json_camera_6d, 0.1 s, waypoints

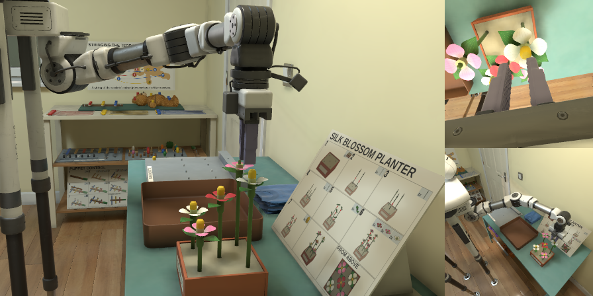R 45 13 771, -2 97 23, 21 23 -95, 20. Base. Camera 466, 2 -97 -23
{"arm": {"position": [0.045, 0.013, 0.771], "rotation": [0.977, -0.026, 0.211, 0.211, 0.231, -0.950], "gripper": 0.020}, "base": [0.000, 0.000, 0.000]}

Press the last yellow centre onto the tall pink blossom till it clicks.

{"arm": {"position": [0.027, -0.010, 0.829], "rotation": [0.980, -0.020, 0.199, 0.198, 0.231, -0.953], "gripper": 0.020}, "base": [0.000, 0.000, 0.000]}
